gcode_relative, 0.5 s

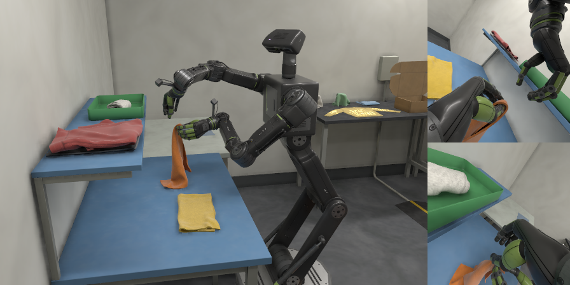R 577 -40 1162, 16 -9 -98, 25 -96 13, 27, tips 15 26 124, 21 68 126, 4 68 126, -12 69 122, -28 71 109. L 528 -47 1092, 97 -23 -12, -23 -97 0, 0, tips 15 -43 122, 21 -59 125, 4 -57 124, -13 -55 122, -28 -56 109. Base. Camera 624 1635 1574, -14 -94 -31, -99 16 -1

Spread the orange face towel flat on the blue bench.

T1 G91 G1 X0.0 Y0.0 Z0.0 A0.0 B0.0 C0.0 S39.9
T1 M100 (thumb) -0.1 -5.7 0.0
T1 M100 (index) 0.0 5.9 0.0
T1 M100 (middle) 0.0 5.9 0.0
T1 M100 (ring) 0.0 5.9 0.0
T1 M100 (little) 0.0 5.8 0.0
